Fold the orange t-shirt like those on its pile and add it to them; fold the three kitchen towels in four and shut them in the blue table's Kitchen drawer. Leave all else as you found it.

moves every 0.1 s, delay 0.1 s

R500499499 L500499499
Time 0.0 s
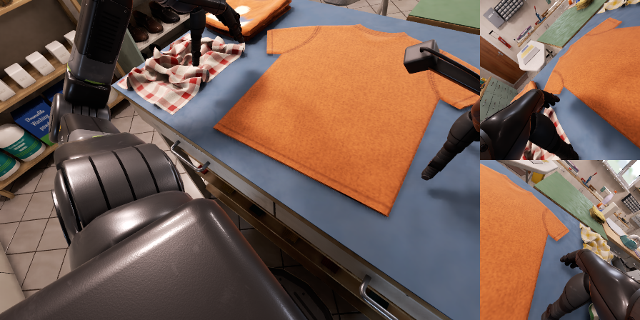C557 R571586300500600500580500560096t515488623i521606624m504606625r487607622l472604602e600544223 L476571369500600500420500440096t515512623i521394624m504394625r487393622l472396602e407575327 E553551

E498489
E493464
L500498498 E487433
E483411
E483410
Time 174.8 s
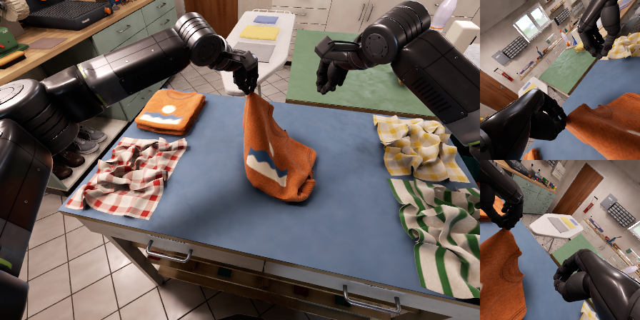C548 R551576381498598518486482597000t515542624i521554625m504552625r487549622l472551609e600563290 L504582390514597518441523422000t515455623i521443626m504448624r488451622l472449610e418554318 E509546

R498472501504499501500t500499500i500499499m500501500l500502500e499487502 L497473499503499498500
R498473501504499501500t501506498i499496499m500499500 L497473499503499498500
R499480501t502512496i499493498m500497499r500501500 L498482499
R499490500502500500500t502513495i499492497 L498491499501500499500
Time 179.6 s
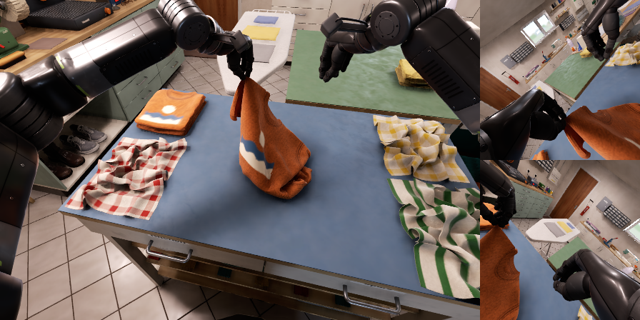C548 R551572381495598518489482598000t515540624i521554625m504554625r487555622l472556609e600560291 L500573389517596522443528423000t515455623i521443626m504448624r488451622l472449610e414552316 E509546

R503516498495503503500t500497500i500502500m500503500r500502500l500503500 L492502494
R503516498496503503500t500493500i500507500m500506500r500507500l500507500 L492502495
R503516498496503503500t500498500i500502500m500501500r500503500l500503500 L492502495
R503516497495503502500t500493500i500507500m500507500r500508500l500507500 L493501494
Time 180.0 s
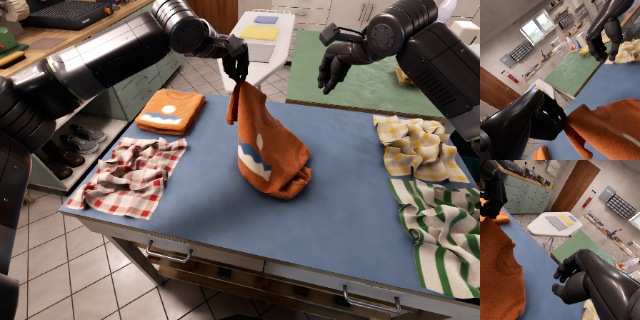C548 R553578381492599512493487599012t515533624i521560625m504560626r487561621l472563609e600563290 L497575387516596521443527423000t515455623i521443626m504448624r488451622l472449610e411552315 E509546

R503515497495504502500t500498500i500502500m500502500r500502500l500501500 L493501494499501500500
R502515497495503502500t500494500i500506500m500506500r500506500l500506500 L493502494
R503516498495503503500t500498500i500501500m500501500r500501500l500502500 L492502494
R503517498495503503500t500493500i500507500m500507500r500507500l500507500 L492502494500500501500
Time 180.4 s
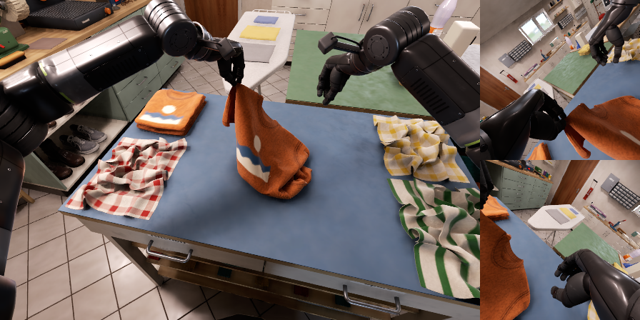C548 R554585380489599505498494600022t514528624i521565625m504565626r487566621l472568609e600566290 L494576385516597520442526423000t515455623i521443626m504448624r488451622l472449610e408553314 E509546

R503516498495503502500t501498500i500502500m500502500r500501500l500502500 L492502495
R503516497495503502500t501494500i500507500m500506500r500506500l500506500 L493502494
R503516498495503502500t500499500i500501500m500501500r500501500l500501500 L493502494499500500500
R503516498496504503500t500493500i500506500m500506500r500507500l500506500 L493501494
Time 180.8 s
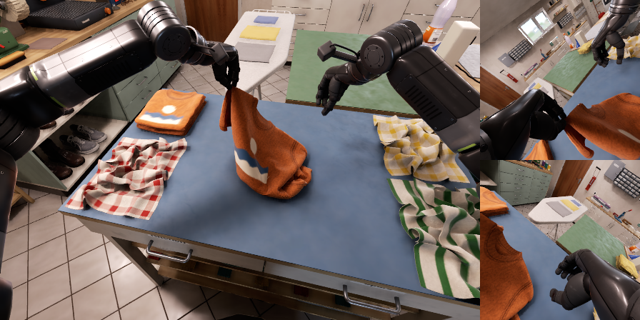C548 R555592379486599499502501600032t515524624i521571625m504570626r487571622l472573609e599568290 L491577383515597520442525423000t515455623i521443626m504448624r488451622l472449610e405554312 E509546

R503515498496503503500t500498500i500501500m500502500r500502500l500502500 L493502495
R503516497495503503500t500493500i500506500m500507500r500507500l500507500 L492502495
R503515497495503502500t500491500i500509500m500509500r500509500l501507500 L493502495
R502510498t500491500i500509500l501507500 L495501496
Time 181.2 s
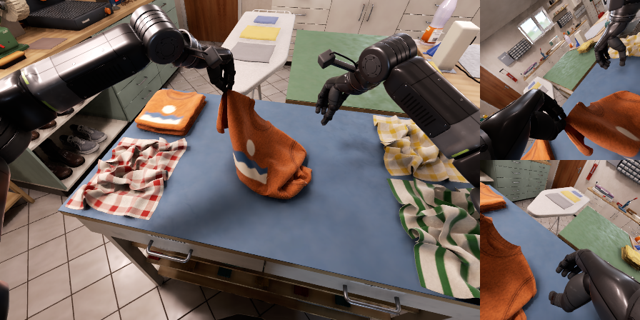C548 R556598378482598493506508600045t515517625i521577626m504577626r487578622l472580610e599571290 L488578382515597520442525423000t515455623i521443626m504448624r488451622l472449610e402554311 E509546

Rl500505500e500498501 L498500497500500501500
hold
hold
hold
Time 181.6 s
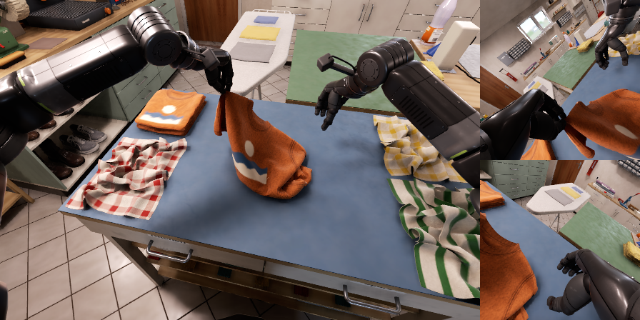C548 R556600378482598493507509599055t515512624i521582625m504582626r487583622l472585610e599570290 L488579381514597520442524423000t515455623i521443626m504448624r488451622l472449610e402554310 E509546

L500498499
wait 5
R501498499
hold
hold
hold
hold
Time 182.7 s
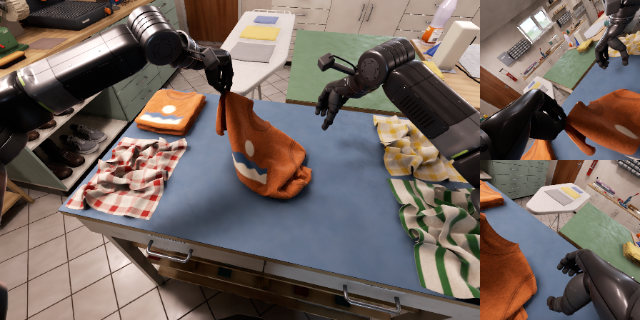C548 R556599378482598493507508599055t515511624i521582625m504582626r487583622l472585610e599570290 L488578381514597520442524422000t515455623i521443626m504448624r488451622l472449610e402554310 E509546

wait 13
R492505501498503501500
R484511505495506502500
R479515507494508502500
R480514507494509502500
R482513506494509502500
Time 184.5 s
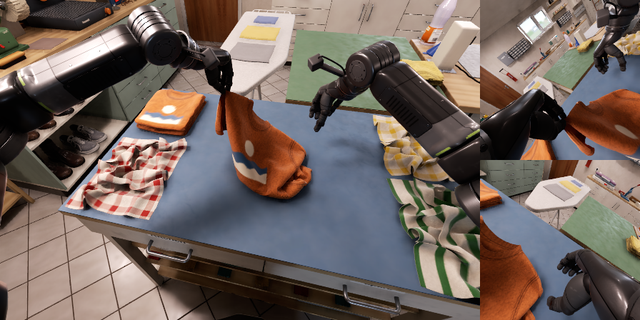C548 R550604381479597488514515598055t515511624i521582625m504582626r487583622l472585610e592571294 L488578381514597520442524422000t515455623i521443626m504448624r488451622l472449610e402554310 E509546

R483513505494508502500
R485513505495508502500
R487513504494508502500
R489513503494508503500
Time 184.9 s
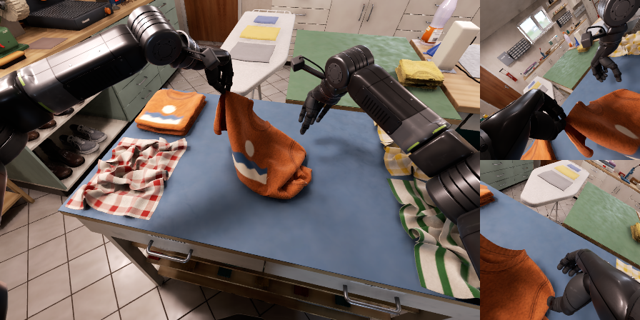C548 R544609383475595483525523594055t515511624i521582625m504582626r487583622l472585610e584572298 L488578381514597520442524422000t515455623i521443626m504448624r488451622l472449610e402554310 E509546

R491511502494508503500
R494512501494509502500
R496511501495508502500
R497511500497505501500
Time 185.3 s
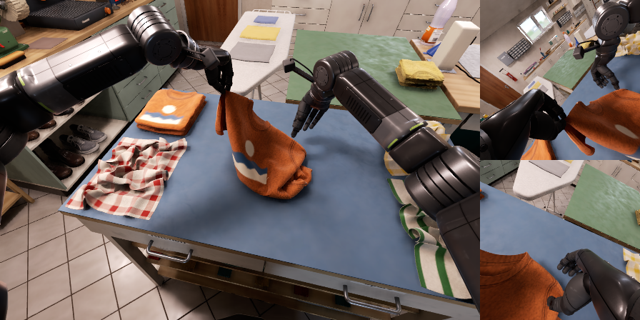C548 R540614384469593478534532588055t515511624i521582625m504582626r487583622l472585610e577572300 L488578381514597520442524422000t515455623i521443626m504448624r488451622l472449610e402554310 E509546

R499511499
R500512498
R501512498
R500512498
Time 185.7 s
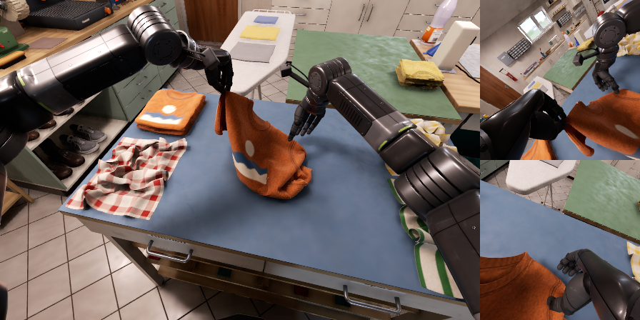C548 R539619384468592477536534587055t515511624i521582625m504582626r487583622l472585610e576574300 L488578381514597520442524423000t515455623i521443626m504448624r488451622l472449610e402554310 E509546

R500511498
R500510498
R501508499
R500506498
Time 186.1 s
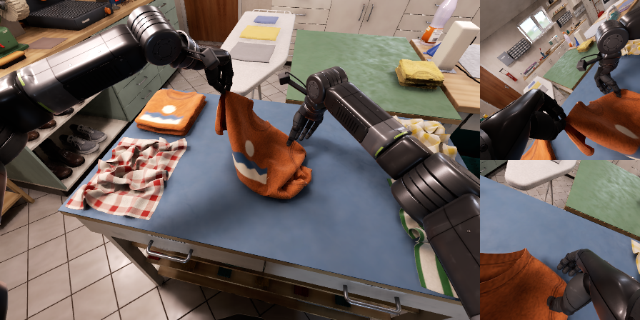C548 R539624384468592477536534587055t515511624i521582625m504582626r487583622l472585610e576576299 L488578381514597520442524422000t515455623i521443626m504448624r488451622l472449610e402554310 E509546

R500504498t500502500i500498500m500498500r500498500l500498500
R500502498t500506500
R500500498t500503500i500498500m500497500l500499500
R500499497t500502500m500499500r500497500l500497500
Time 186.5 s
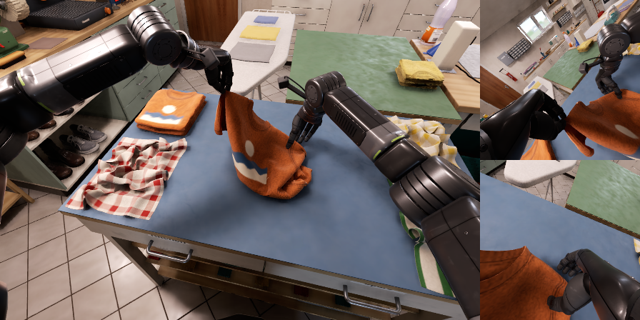C548 R539626384468592477536534587051t515515624i521581625m504580626r487581622l472583610e575577299 L488578381514597520442524422000t515455623i521443626m504448624r488451622l472449610e402554310 E509546

R500499497t500506499i500496499m500497499r500495500l500495500
R500499497t500503500i500495500m500496500l500497500
R499499497t500503500i500498500m500498500r500495500l500495500
R499499496i500499500m500498500r500498500l500499500
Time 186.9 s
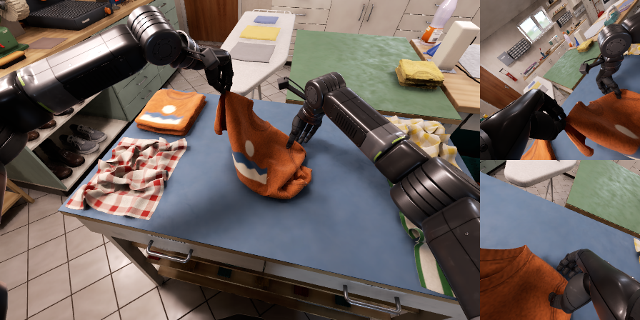C548 R539626383468592477536534587043t515519624i521576625m504577625r487576622l472579610e576577299 L488578381514597520442524422000t515455623i521443626m504448624r488451622l472449610e402554310 E509546

R499500496t500504500i500495500m500495500r500495500l500497500
R499499495i500495500l500496500
R499499495t500504500i500496500m500495500r500495500
R499499495t500504500i500496500m500496500l500496500
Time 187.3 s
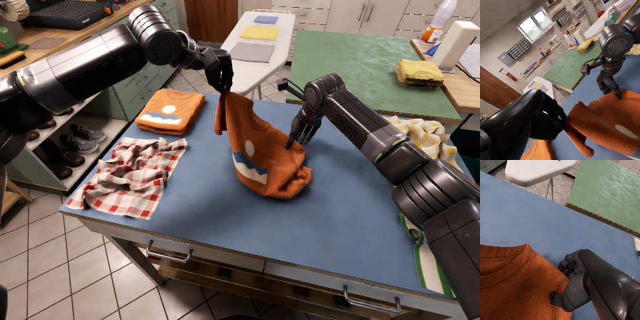C548 R538626382468592477536534587035t515522624i521572625m504572625r487571622l472574610e577578298 L488578381514597520442524422000t515455623i521443626m504448624r488451622l472449610e402554310 E509546

R499499496i500498500m500499500r500496500l500495500
Rt500501500m500498500r500499500l500499500
Rt500502500i500499500r500497500l500496500
Rt500507498i500496499m500497499r500496500l500496500
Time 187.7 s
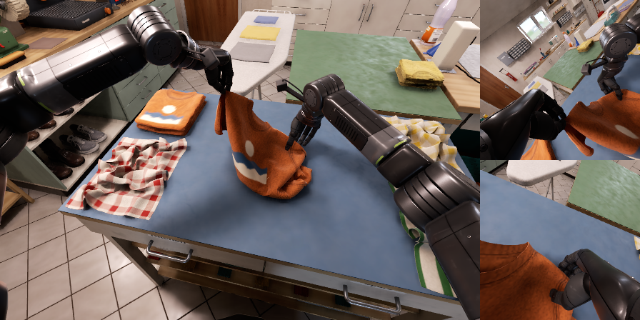C548 R538626381468592477536534587029t515525624i521570625m504569625r487568622l472570610e578579298 L488578381514597520442524422000t515455623i521443626m504448624r488451622l472449610e402554310 E509546

Rt500501500i500499500m500499500r500499500l501498500
Rr500503500l501503500
Rt500496501m500501500
hold
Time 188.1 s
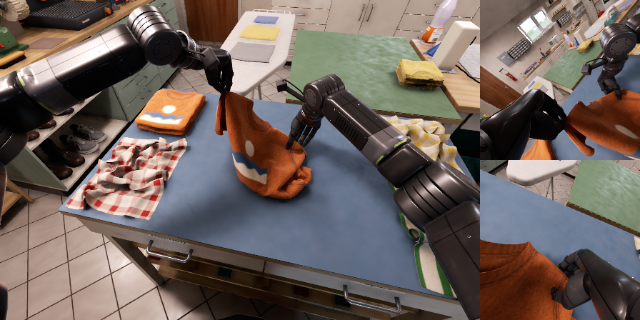C548 R538626381468592477536534587026t515527624i521568625m504568625r487567622l473569610e578579298 L488578381514597520442524422000t515455623i521443626m504448624r488451622l472449610e402554310 E509546

Rt500499500
hold
Rt500502500i500499500m500498500r500498500l500498500
R500499497t500504499m501500500r500495500l500495500
R500500496t500501500m500499500r500498500l500499500
R500500496t500501500r500496500l500496499e503498500
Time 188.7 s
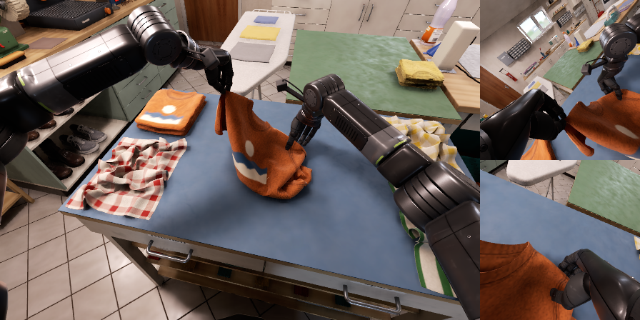C548 R537626380468592477536534587025t515528624i521568625m504568625r487566622l473568610e578579297 L488578381514597520442524422000t515455623i521443626m504448624r488451622l472449610e402554310 E509546

R500500496t500505500i500498500m500499500
R500499496t500503500i500496500m500496500r500498500l500498500
R500499496t500504500i500496500r500498500l500498500
R499499496i500496500m500496500
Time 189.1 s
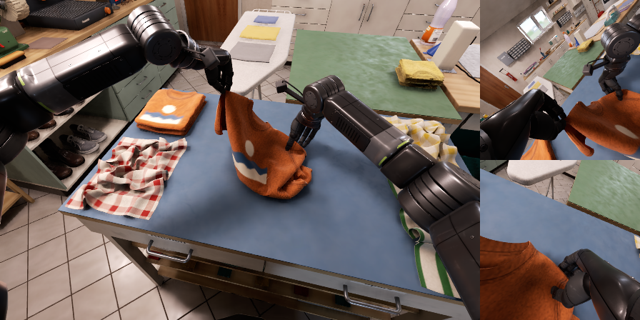C548 R537626379468592477537534587019t515531624i521565625m504565625r487563622l473566609e579578297 L488578381514597520442524422000t515455623i521443626m504448624r488451622l472449610e402554310 E509546

Rt500503500i500499500m501500500r500497500l500497500
R500500497t500508498i500496499m500499500r500497500l500497500
R500500497t501514496i500493498m500497499r500497500l500497500
hold
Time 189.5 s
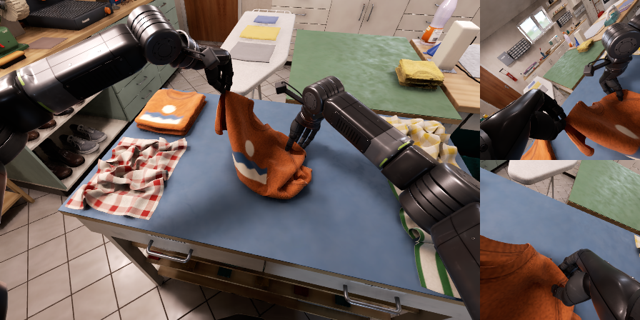C548 R537627379468592477536534587010t515536623i521561625m504563625r487560622l473562609e580579297 L488578381514597520442524422000t515455623i521443626m504448624r488451622l472449610e402554310 E509546

R500499497m500497499r500498500l500498500
Ri500497499m500498499r500498500l500498500
Rr500498500
Rt500504498m500498500
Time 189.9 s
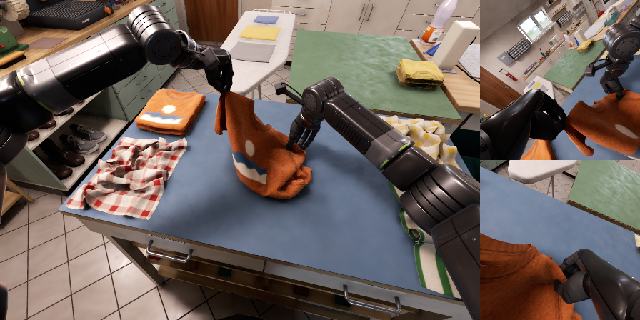C548 R537627378468592477536534587001t516543621i521558624m504560624r487557622l472559609e580579297 L488578381514597520442524422000t515455623i521443626m504448624r488451622l472449610e402554310 E509546

R500499498l500499500
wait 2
Rt500505499
hold
Ri499496500r500499500
Ri499495499m500498499l500499500
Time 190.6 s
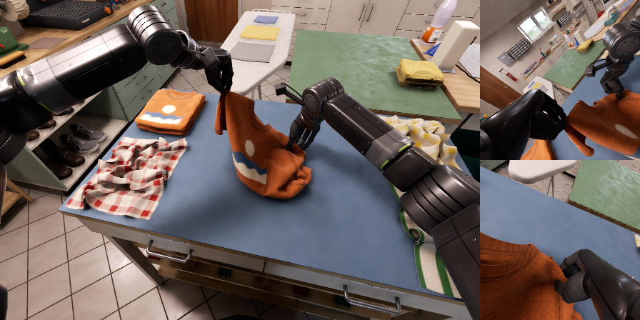C548 R537627378468592477536534587000t516543622i521557625m504558624r487556622l472558609e580579297 L488578381514597520442524422000t515455623i521443626m504448624r488451622l472449610e402554310 E509546

Rt500505498r500498500
Rt501506498l500498500
Rm500498500
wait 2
Ri500494498
R501498499t501507497m500498499
R502493498502498499500r500499500
R503486497504496498500
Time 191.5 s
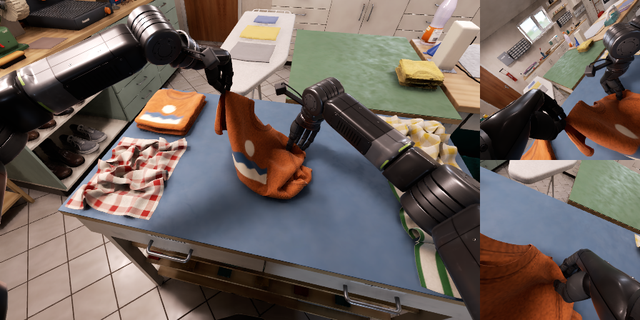C548 R537626378469592478536533587000t516543622i521557625m504558624r487554622l472556609e581579296 L488578381514597520442524422000t515455623i521443626m504448624r488451622l472449610e402554310 E509546

R505481497505495497500
R505480497505495496500
R505481497505495496500
R505481497505494496500
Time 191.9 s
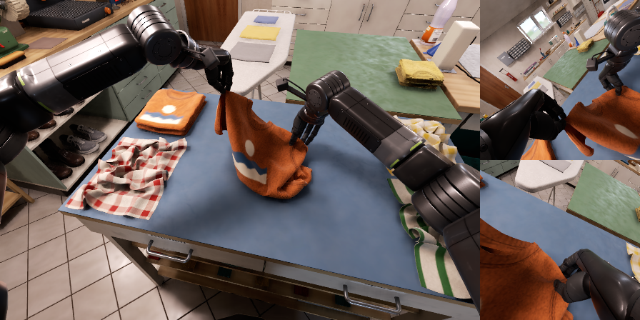C548 R539619377475595482531525591000t516543622i521557625m504557624r487554622l472556609e585577296 L488578381514597520442524423000t515455623i521443626m504448624r488451622l472449610e402554310 E509546

R505481497505494496500
R506480496505494496500
R505481496505494497500
R506481496505494497500
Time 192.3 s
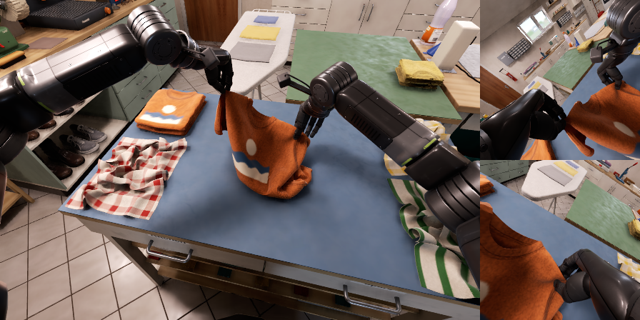C548 R541612376481597487525518595000t516543622i521557625m504557624r487554622l472556609e589575294 L488578381514597520442524422000t515455623i521443626m504448624r488451622l472449610e402554310 E509546

R506480496506494497500
R506480496506494496500
R507480496506494496500t500507498
R506481495505494497500
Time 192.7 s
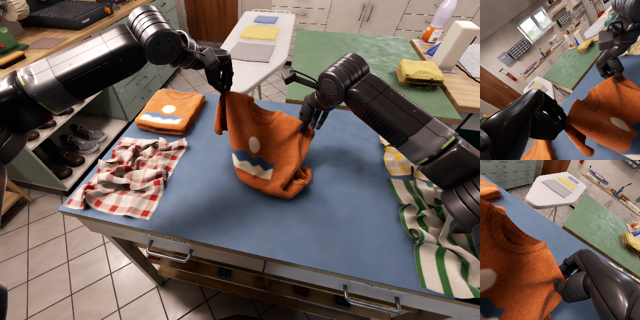C548 R543605376487599493518509598000t516543622i521558625m504557624r487554622l472556609e593573293 L488578381514597520442524422000t515455623i521443626m504448624r488451622l472449610e402554310 E509546

R507481495505495497500e512491495
R507480495505495497500
R508480496506494497500l500499500
R507481495506494497500
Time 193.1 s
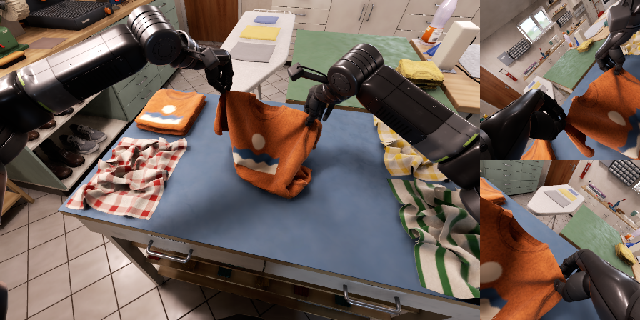C548 R546598375491600500510501599000t516544622i521558625m504557624r487554622l472556609e597570291 L488578381514597520442524423000t515455623i521443626m504448624r488451622l472449610e402554310 E509546

R508481495506494496500
R508480494505494496500
R509480495505494497500
R508480495506494497500
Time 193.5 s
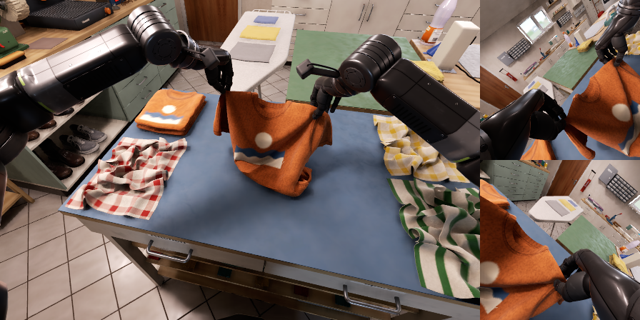C548 R549591373496600507502493600000t516544622i521558625m504557624r487554622l472555609e602567289 L488578381514597520442524422000t515455623i521443626m504448624r488451622l472449610e402554311 E509546

R509481495506494497500
R508481494505494497500
R506487495503496498500
hold
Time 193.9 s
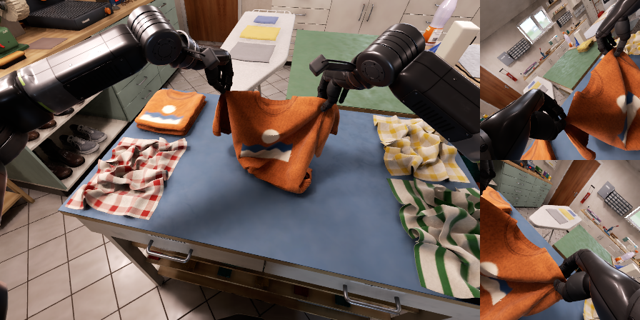C548 R552585372499599513495487599000t516544622i521558625m504557624r487554622l472555609e605566286 L488578381514597520442524423000t515455623i521443626m504448624r488451622l472449610e402554311 E509546

hold
hold
hold
hold
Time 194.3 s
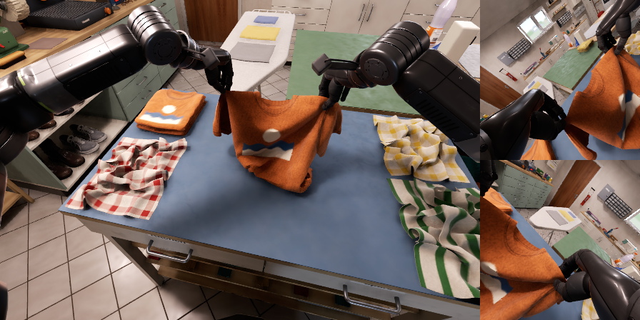C548 R552584372499599513494487599000t516544622i521558625m504557624r487554622l472555609e606566286 L488578381514597520442524422000t515455623i521443626m504448624r488451622l472449610e402554311 E509546

hold
hold
L500499499
hold
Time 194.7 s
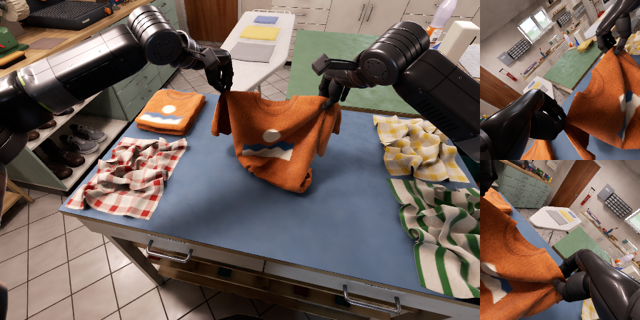C548 R552584372499599513494487599000t516544622i521558625m504557624r487554622l472555609e606566286 L488578381514597520442524422000t515455623i521443626m504448624r488451622l472449610e402554311 E509546

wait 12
R503490500502500500500 L502490500
R505481500504499500500 L503481501501499499500
R507474501505499500500 L504474502502499498500
R507475500504499500500 L504474502502499499500e506488503
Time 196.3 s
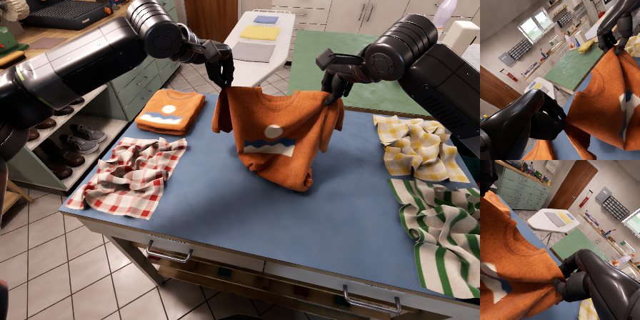C548 R554579372499598517494483598000t516544622i521558625m504557624r487554622l472555609e607564286 L489573382515597521443526422000t515455623i521443626m504448624r488451622l472449610e403552311 E509546

R507475501503499500500 L504474502502499499500e505487502
R506475501504499501500 L504475503502498499500
R506475501504498501500 L503476503
R506476501504498500500 L503475503502499499500
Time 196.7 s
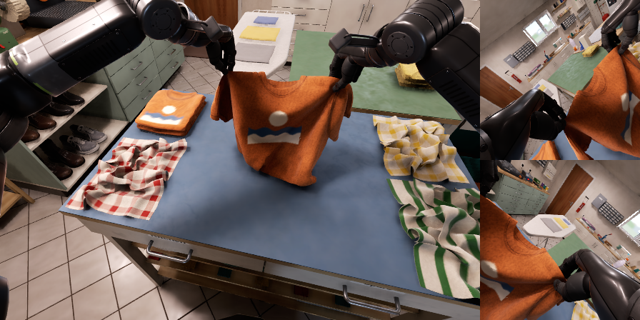C548 R556570374498598522492478597000t516544622i521558625m504557624r487554622l472555609e608561285 L490564384516596523444528422000t515455623i521443626m504448624r488451622l472449610e406548312 E509546

R506475502504499500500 L503475502502499499500
R506476502504499500500 L504476502502499499500
R505476502504499501500e502489499 L503476503502498499500
R505476502504499500500 L503476504
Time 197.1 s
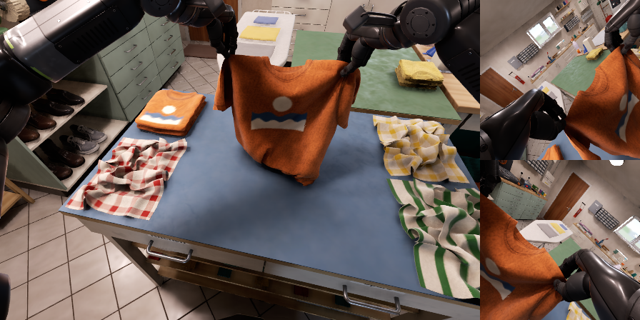C548 R559561375497596527490473596000t516544622i521558625m504557624r487554622l472555609e608557285 L492555385517595526446531422000t515455623i521443626m504448624r488451622l472449610e408544313 E509546

R505476502504499500500 L503475503502499498500
R504476503504498500500 L503475503502499498500
R504477503504498501500 L502477503502498499500
R503476503504499501500 L503476504502498499500
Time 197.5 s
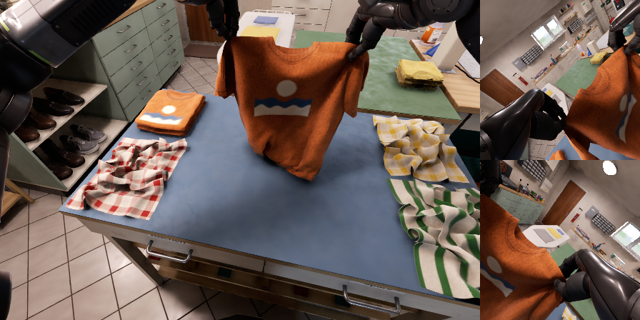C548 R560552377496595532488468594000t516544622i521558625m504557624r487554622l472555609e608554285 L493546387518594528448533421000t515455623i521444626m504448624r488451622l472449610e411541314 E509546

R504476503504499500500 L502477504502498499500e507487500
R503476503504499500500 L503476504503499498500
R503477503504499500500 L502476504503499498500
R503476504504500501500 L502476504504499498500
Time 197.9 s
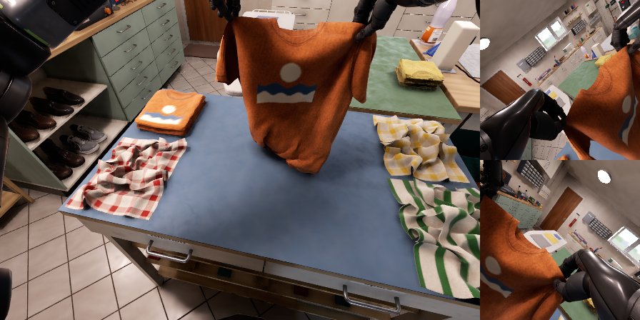C548 R562543378495593536488463592000t516544622i521558625m504557624r487554622l472555609e607550286 L494537389520593531450537422000t515455623i521444626m504448624r488451622l472449610e414536314 E509546

R503477504504500501500 L501477504503498498500
R503477504504499501500 L502477504504498498500
R503477504504499500500 L502477504503498498500
R504477504504499500500 L502477504504499498500
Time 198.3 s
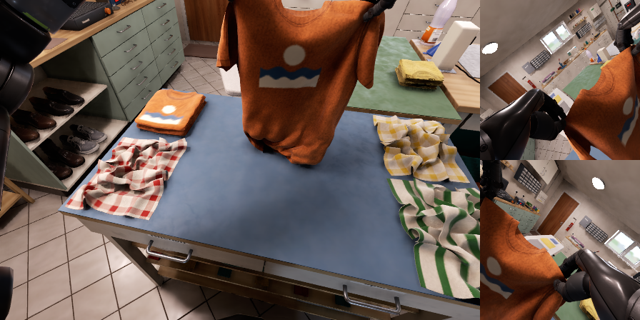C548 R563535381494591541487459590000t516544622i521558625m504557624r487554622l472555609e606547287 L495528392521591536453542422000t515455623i521444626m504448624r488451622l472449610e417533315 E509546

R504476504504500500500 L502477504503499498500
R503478504504500501500 L502477504504499498500
R502478504504499501500 L502478504503498498500
R503477504504499500500 L502477504504498498500
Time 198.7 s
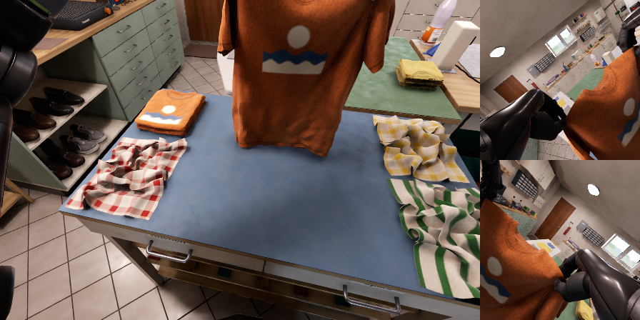C548 R564526383493589545487454588000t516544622i521558625m504557624r487554622l472555609e604543288 L496520394523589540455546423000t515455623i521444626m504448624r488451622l472449610e420529315 E509546

R503477504504499500500 L501477505503498498500
R503478504504500500500e495487501 L501479504503499498500
R502486503 L501486502502499499500
hold
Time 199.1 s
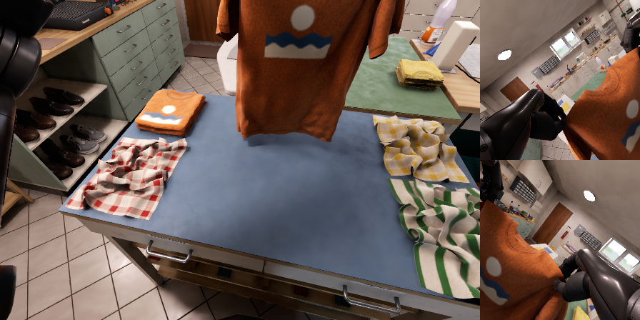C548 R566519385493587549486450586000t516544622i521558625m504557624r487554622l472555609e602539288 L496513396524587543458550424000t515455623i521444626m504448624r488451622l472449610e424526315 E509546

R499499499
hold
hold
L499499499
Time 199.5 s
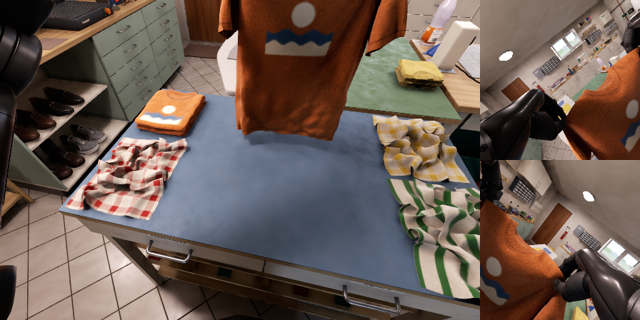C548 R565519385493587549486450586000t516544622i521558625m504557624r487554622l472555609e602539288 L497512396524587544458550424000t515455623i521444626m504448624r488451622l472449610e424526315 E509546

hold
hold
hold
hold
